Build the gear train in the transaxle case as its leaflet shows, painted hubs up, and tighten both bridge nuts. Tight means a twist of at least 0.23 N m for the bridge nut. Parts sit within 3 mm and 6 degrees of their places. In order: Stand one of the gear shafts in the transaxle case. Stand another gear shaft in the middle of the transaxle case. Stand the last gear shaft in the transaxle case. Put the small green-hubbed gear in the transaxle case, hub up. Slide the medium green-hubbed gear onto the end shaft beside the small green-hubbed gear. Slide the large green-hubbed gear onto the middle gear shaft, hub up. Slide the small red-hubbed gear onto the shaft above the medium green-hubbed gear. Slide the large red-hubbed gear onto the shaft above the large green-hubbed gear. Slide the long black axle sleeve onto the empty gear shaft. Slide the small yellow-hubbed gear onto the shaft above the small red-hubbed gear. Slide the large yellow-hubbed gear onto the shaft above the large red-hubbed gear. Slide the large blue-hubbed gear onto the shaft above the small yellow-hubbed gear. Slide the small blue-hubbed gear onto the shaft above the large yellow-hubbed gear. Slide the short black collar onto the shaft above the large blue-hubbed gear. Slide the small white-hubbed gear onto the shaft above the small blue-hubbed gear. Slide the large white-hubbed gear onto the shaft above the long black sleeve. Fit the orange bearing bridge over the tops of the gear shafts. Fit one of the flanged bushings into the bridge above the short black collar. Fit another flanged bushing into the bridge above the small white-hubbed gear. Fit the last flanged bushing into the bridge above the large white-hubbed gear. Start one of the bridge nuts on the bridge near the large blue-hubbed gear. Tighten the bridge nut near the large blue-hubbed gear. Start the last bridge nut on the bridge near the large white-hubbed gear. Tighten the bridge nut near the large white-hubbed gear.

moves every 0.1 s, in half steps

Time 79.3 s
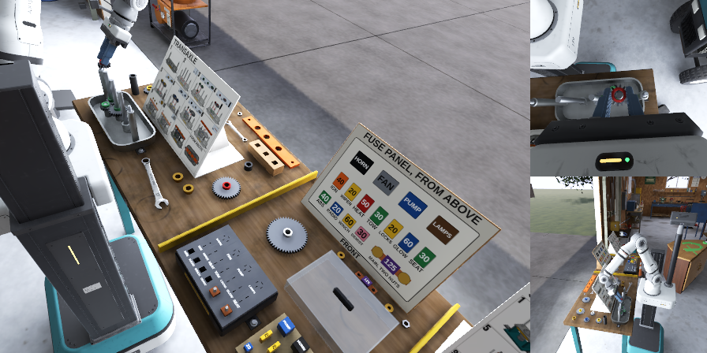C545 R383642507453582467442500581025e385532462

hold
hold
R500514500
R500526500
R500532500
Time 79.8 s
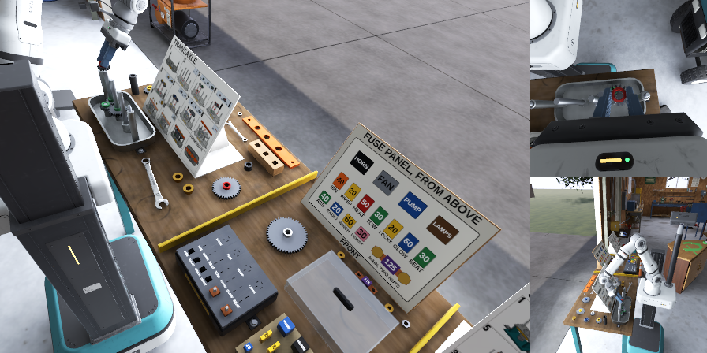C545 R383645506453582466442501581025e386533464

R500532502
R500538500
R500546500
R500562500
R500578498
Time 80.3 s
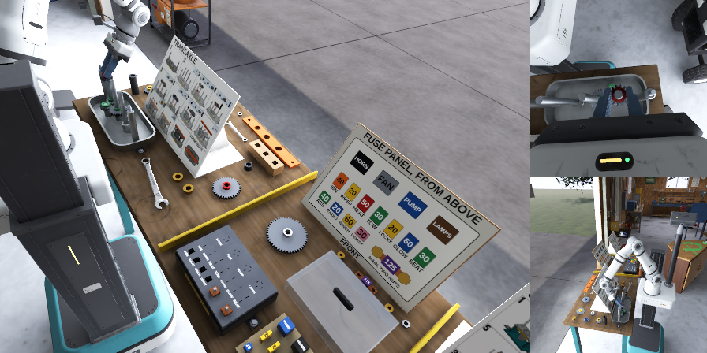C545 R383656507453582466442500581025e388537471

R500584498
R502576500
R502556500
R500536500502502498500
R500516500
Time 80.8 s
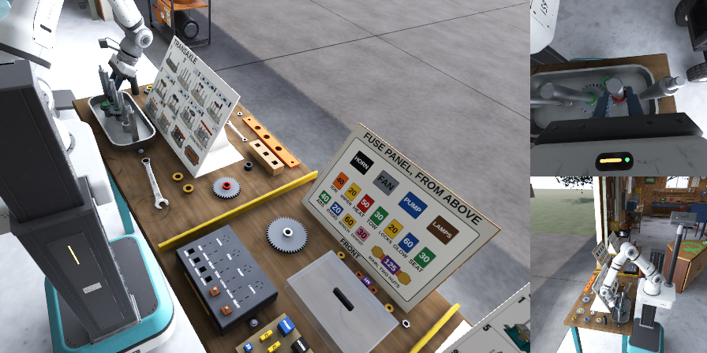C545 R383673507453582467442500582025e392546481

hold
R500500500
hold
hold
R500500500500500500510
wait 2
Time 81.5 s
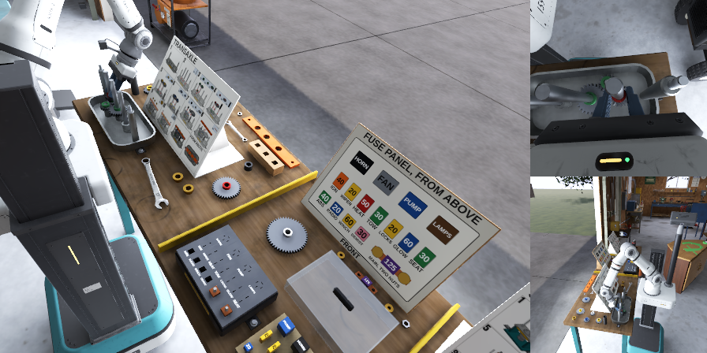C545 R383673507454582467443500582030e392546481

hold
hold
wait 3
R500478500
R500448500
R500408500
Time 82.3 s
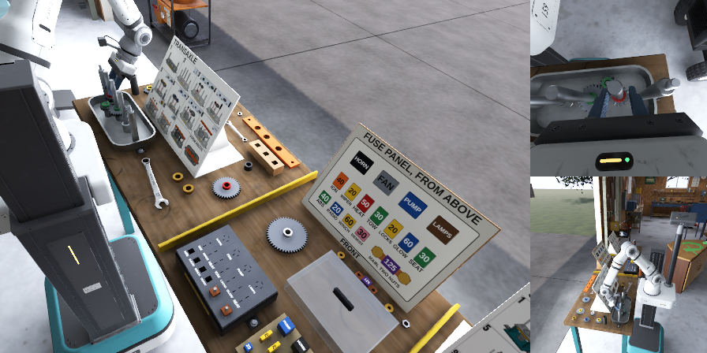C545 R383669507454582467443500582035e391543479

R502384498
R515382488
R533400474498504502504
R567434450498512502500
R594464429498518500500
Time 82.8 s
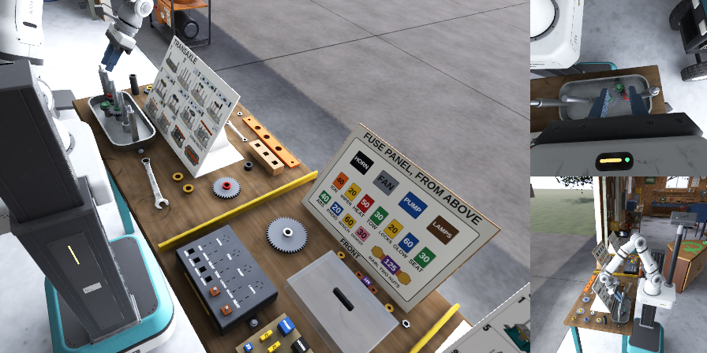C545 R389644502452582469446500584036e388532460

R609482417500522500500
R611488415500524500500
R613492414500526500500
R613492414498530500500
R613492416498532500500
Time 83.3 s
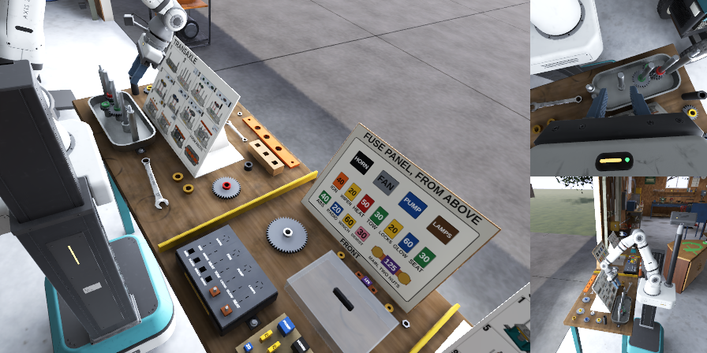C545 R417640480446582481466500594039e398529446

R613492416498532500500
R615492416500532498500
R615492416500534498500
R615492414498534498500
R615494416498534500500
